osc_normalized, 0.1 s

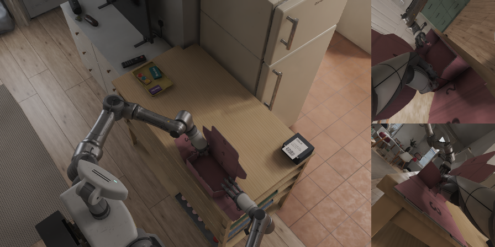R 621 -158 803, 16 57 -81, -4 82 57, 38, tips 30 104 101, 31 151 108, 5 165 110, -18 160 100. L 642 122 874, 24 -1 -97, 4 100 0, 0, tips 17 -42 134, 26 -56 136, 7 -57 135, -11 -47 60. Base. Camera 29 -564 2549, 33 44 -84, 78 -63 -2

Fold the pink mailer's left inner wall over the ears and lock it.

[-0.009, 0.004, -0.012, -0.008, 0.013, 0.000, 0.28, 0.000, 0.000, 0.000, -0.007, 0.008, -0.002, 0.000, 0.000, 0.000, -0.004, -0.012, 0.012, 0.000, 0.000, 0.000, 0.000, 0.000, 0.000, 1.00, 0.000, 0.000, 0.000, 0.000, 0.000, 0.000, 0.000, 0.000, 0.000, 0.000, 0.000, 0.000, 0.000, 0.000, 0.000]
